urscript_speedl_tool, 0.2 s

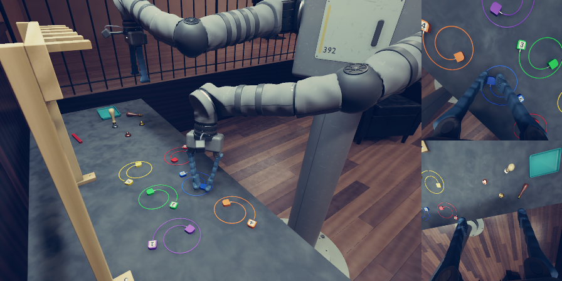R -283 244 930, 0 100 0, -51 0 86, 124. L -24 468 536, -6 98 -20, -96 0 28, 19. Camera 484, 0 50 86, 100 0 0

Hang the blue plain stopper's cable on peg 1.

speedl(in_tool([0.000, 0.000, 0.000, 0.00, 0.00, 0.00]), a=5) # right
rq_move(0) # right
speedl(in_tool([0.021, 0.004, -0.113, -0.11, 0.02, 0.12]), a=5) # left
rq_move(228) # left
